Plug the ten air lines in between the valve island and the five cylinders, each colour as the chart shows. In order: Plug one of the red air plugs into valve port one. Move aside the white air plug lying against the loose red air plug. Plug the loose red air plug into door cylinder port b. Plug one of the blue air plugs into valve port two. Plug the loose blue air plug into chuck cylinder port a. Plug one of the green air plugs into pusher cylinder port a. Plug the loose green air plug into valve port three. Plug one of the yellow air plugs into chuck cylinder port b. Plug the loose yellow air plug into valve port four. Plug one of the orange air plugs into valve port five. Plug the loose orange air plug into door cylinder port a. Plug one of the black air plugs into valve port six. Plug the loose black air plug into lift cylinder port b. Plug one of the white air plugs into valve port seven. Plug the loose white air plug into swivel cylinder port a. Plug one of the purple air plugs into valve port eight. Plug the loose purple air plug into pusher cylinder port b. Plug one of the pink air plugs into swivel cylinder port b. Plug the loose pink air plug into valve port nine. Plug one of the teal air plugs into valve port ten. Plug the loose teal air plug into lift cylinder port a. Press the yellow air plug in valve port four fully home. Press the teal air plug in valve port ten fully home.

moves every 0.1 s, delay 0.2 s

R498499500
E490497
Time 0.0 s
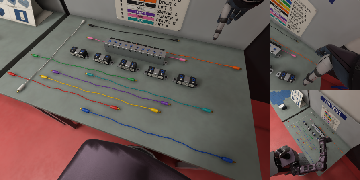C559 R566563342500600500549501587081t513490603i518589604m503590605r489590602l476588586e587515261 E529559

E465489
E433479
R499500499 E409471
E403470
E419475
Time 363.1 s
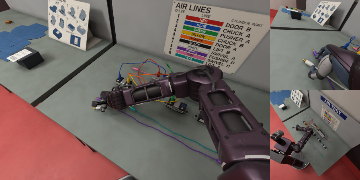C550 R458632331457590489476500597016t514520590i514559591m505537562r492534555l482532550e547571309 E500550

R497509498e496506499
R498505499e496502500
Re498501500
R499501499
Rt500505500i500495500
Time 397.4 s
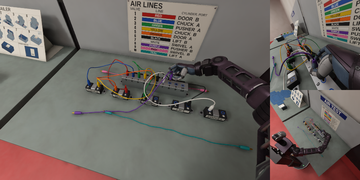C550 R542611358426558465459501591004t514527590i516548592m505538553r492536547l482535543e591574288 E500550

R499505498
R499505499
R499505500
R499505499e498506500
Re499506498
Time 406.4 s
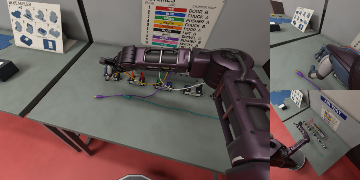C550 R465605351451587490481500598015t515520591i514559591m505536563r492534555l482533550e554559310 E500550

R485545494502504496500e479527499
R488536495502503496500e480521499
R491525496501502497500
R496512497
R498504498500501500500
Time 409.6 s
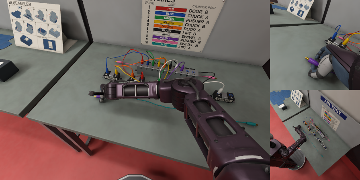C550 R454636348456590494487500599010t515523590i515555591m505536563r492534555l482533550e539579308 E500550

Rt499497500i500495500
Ri500495500
Rt499500500i500499500
Rt500506498i501496497m500500498r500500499l500500499
Rt501512495i502492494m500500497r500500497l500500498
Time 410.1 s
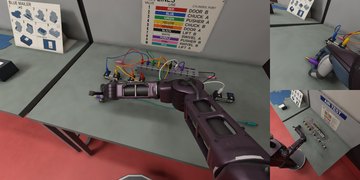C550 R454636348456590495487500599007t515523590i515549592m505536563r492534555l482533550e539579308 E500550

Rt501514494i502488493
Rt501508497i501493496m500500497l501500498
Rt501509497i500492496r500500498l501500498
Rt501506498i500494497m500500497r500500498
Rt501505499i501495498r500500498l500500498
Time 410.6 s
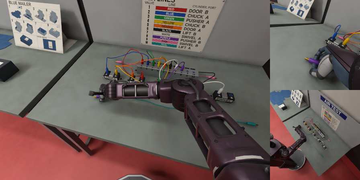C550 R454636348456590495487500599003t514527589i516547591m505536559r492534553l483533548e539579307 E500550

Rt501505498m500500497r500500498l500500498
Rr500500498
Rm500500498r500500498l500500498
R499499499
R499495499m500501498r499501499l500501499
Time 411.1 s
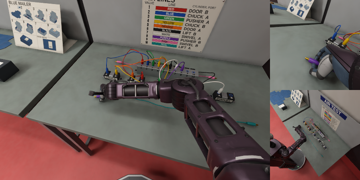C550 R454636348456590495487500599003t515526590i515548591m505536555r492533549l482533545e539579307 E500550

R500488499501500499500e502489503
R505472500504497496500e506475507
R510457500508494493500r500501499l500501499
R513446501510491490500t501506498i501494497
R514444501511491489500t501507497i501492496r500501499
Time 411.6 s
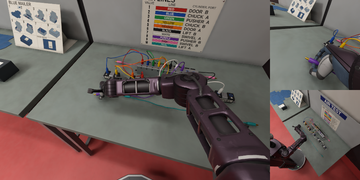C550 R455629348459591497485497599004t515526590i515548591m505537553r491534548l482534544e540574309 E500550

R514442501512490488500t502509496i502491495r500501499e512451504
R515443501512490488500t502510495i502490494e512450500
R517446502512489487500t501512494i502489493e513453497
R521452503512489487500t501513494i502488493e517459494
R527462504513489487500t501511495i501490494e521466492
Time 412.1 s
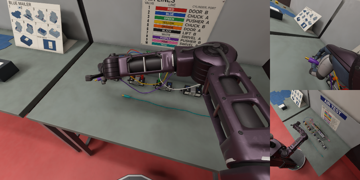C550 R464599350479597512465481592003t515527589i517547591m505537553r492536547l482535543e548548311 E500550

R532473504513490488500t502506498i500493497r500501500e525475491
R536483505513490488500t502504499i501495498e529483490
R540491507512490488500e532488489
R543497508512489487500t501505498e535492487
R544499507513489487500e535496486
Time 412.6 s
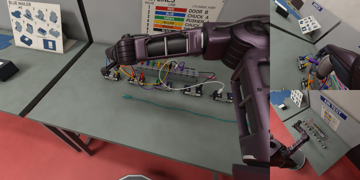C550 R479587353494595530446472580004t515526590i516548592m505537553r492536547l482535543e558537307 E500550

R545500507513489487500e536498484
R545500507512490488500e536498482
R545501507512490488500e534500481
R545501507513490487500e535502479
R545501508513490487500e533503478
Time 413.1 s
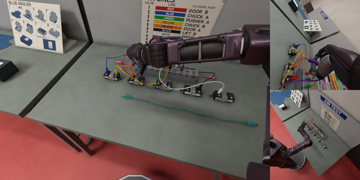C550 R502586358506587549427470562004t515526590i516548592m505537553r492536547l482535543e575535300 E500550

R545501508512490488500e531504477
R544502507512489488500e529506477
R543504507513489487500e528510477
R540511506513490487500t501506497i501494496e524515480
R535518506513490488500t501505498e521522483
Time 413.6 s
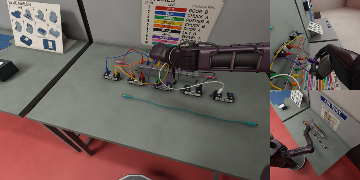C550 R527587363513570571410477538004t515526590i516548592m505537553r492536547l482535543e593538287 E500550

R527527505513490488500t501507497i501493496e517530487
R521536503512490488500t500505498i500495497
R514543501511491489500t500507497i500493496
R509545500511491490500t501508497i501492496
R507544500510492491500t501510496i502491495
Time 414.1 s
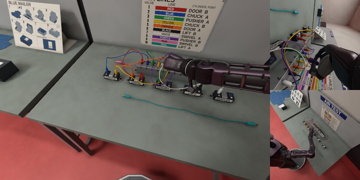C550 R540600366512551585402491519004t515526590i515548591m505537553r492536547l482535543e601553281 E500550

R508540499509493492500t501511495i502490494
R510527499505496495500t501510496
R510513498502498497500t501508497i501492496
R505502499501500499500t501506497i500493496
Rt501505498i500495497
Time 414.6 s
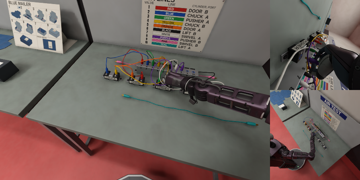C550 R545616366508540591400500509003t515527590i516548591m505537553r492536547l482535543e602571276 E500550

Rt500507498i501493497
hold
R499499499
hold
hold
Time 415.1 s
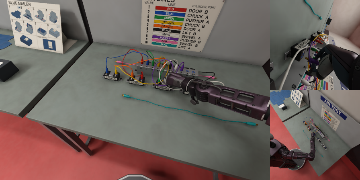C550 R545616366508539592400500509004t514526590i515548592m505537553r492536547l482535543e602571276 E500550

hold
hold
R498499500
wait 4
R498501498499500501500
R498503498499500502500
R498504498499500502500
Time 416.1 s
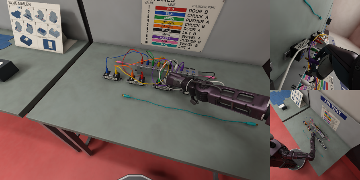C550 R545616366508539592400500509004t514526590i515548592m505537553r492536547l482535543e602571276 E500550

R499505499
R499505499
R499506499
R499506499
R499505499
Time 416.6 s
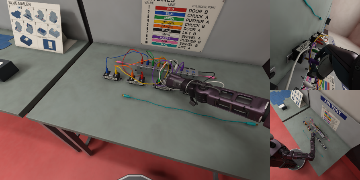C550 R545619366507541591400498509004t514526590i515548592m505537553r492536547l482535543e601574276 E500550

hold
R499502500t502509496i502491495
Rt502510495i502490494
Rt503512495i502489494
Rt503513494i502487492
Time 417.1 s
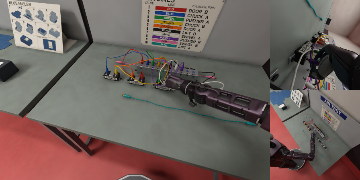C550 R545620366507540591400498509004t513527590i516548592m505537553r492536547l482535543e601576276 E500550

R500501499t503514494i503486492
Rt503515493i503486491
hold
Ri503485491
R500501500500500503500t504521487i504480485
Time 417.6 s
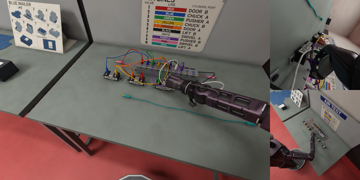C550 R545620366507540591400498509003t513527590i515548592m505537553r492536547l482535543e601576276 E500550

R502502499500500507500t505522486i505479484
R502504499501499510500
R502507499501499510500
R501510499500500507500
R500512500500501505500t505522486
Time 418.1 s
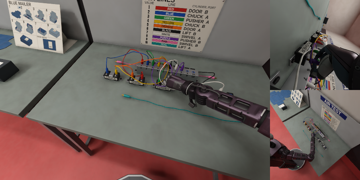C550 R545621366503540592401488508002t513528590i515547591m505537553r492536547l482535543e600585271 E500550

R500512500500500503500
R500512500500500502500
R501510500
hold
hold
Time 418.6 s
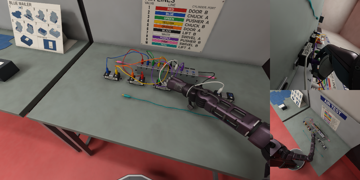C550 R546623366500540592402481508001t510529589i515548591m505537553r492536547l482535543e598592269 E500550

hold
R499504500499500498500
R499501500499500495500
R499498500499500493500
R500496499499500493500
hold
